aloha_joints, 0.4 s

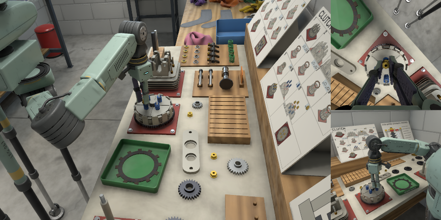R joints 53 106 -65 122 -63 102 -149, 576 76 117, 0 0 -100, -70 71 0, 16. Torso joints 595. Base. Camera 832 -716 691, -18 77 -61, 98 16 -9
[0.922, 1.844, -1.134, 2.131, -1.101, 1.774, -2.599, 0.13, 0.595, 0.000, 0.000, 0.000]

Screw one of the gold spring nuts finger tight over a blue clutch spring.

[0.974, 1.956, -1.188, 2.131, -1.042, 1.666, -1.709, 0.00, 0.594, 0.000, 0.000, 0.000]
